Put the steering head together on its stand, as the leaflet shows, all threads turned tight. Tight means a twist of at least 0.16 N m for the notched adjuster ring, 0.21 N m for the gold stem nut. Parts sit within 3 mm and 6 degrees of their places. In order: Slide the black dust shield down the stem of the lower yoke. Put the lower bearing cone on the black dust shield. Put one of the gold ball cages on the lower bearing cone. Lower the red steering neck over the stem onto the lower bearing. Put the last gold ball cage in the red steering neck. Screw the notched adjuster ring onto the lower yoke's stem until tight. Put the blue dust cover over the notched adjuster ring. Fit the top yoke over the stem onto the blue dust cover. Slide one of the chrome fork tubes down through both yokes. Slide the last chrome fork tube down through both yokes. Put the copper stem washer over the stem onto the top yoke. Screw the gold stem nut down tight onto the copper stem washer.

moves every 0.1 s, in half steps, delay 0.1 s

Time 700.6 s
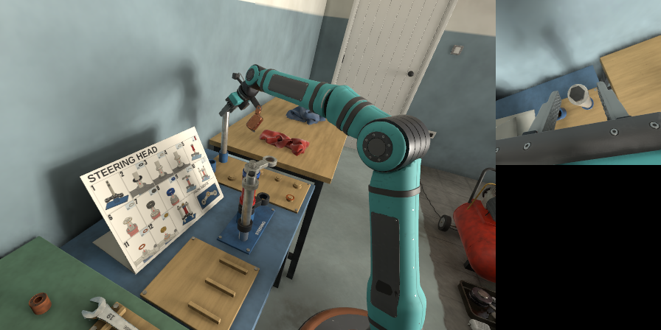C531 R485596515447577535556500583056

R500498497500502500460
R500496497500502500460
R500496497500500500460
R501496499500500500471
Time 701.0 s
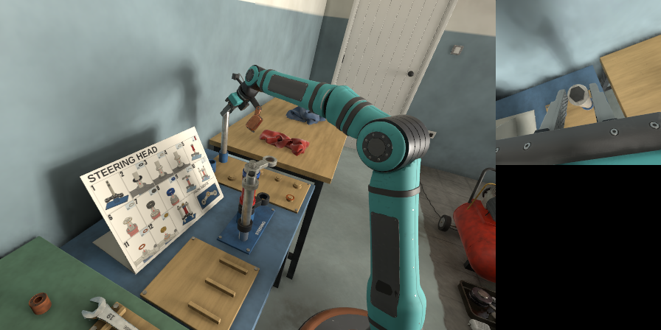C531 R485596515448577536557500582029

hold
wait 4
R500494497
hold
hold
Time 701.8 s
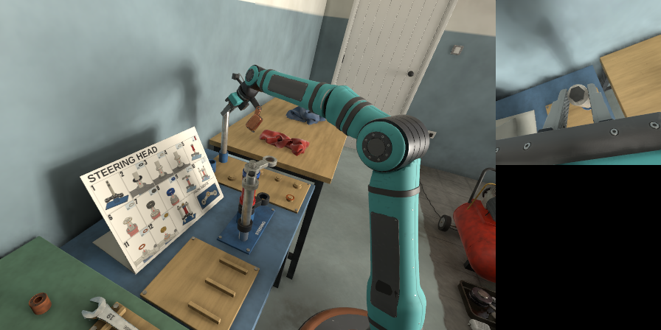C531 R485596515448577536556500583029

R501478496
R503460497
R503434497
R503416497
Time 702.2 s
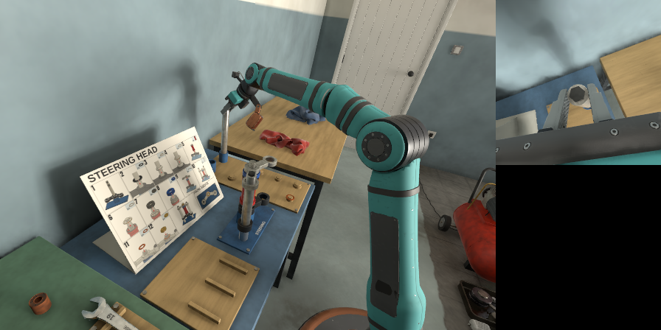C531 R485593515448578535557500582029

R503398497
R504388493
R513384474
R524386449501498501500
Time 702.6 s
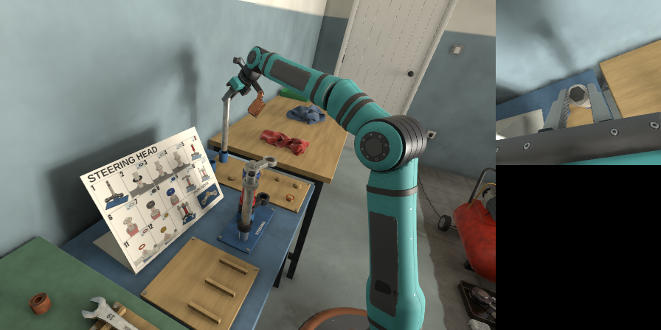C531 R485579514448578535556500583029

R536392420
R546398399501496501500
R553410386
R555418381503496500500
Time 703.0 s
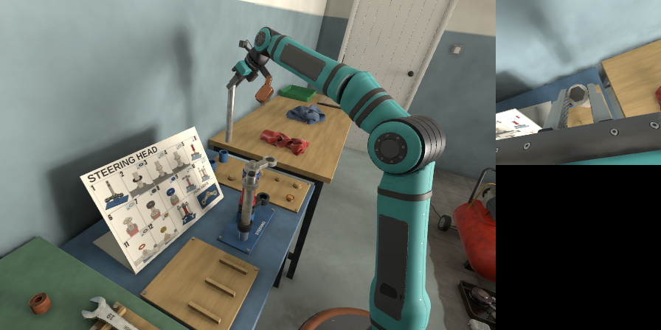C531 R492561501447578534555500583029

R558424378501494499500
R560426375500494500500
R562430373500492500500
R560432372500492500500
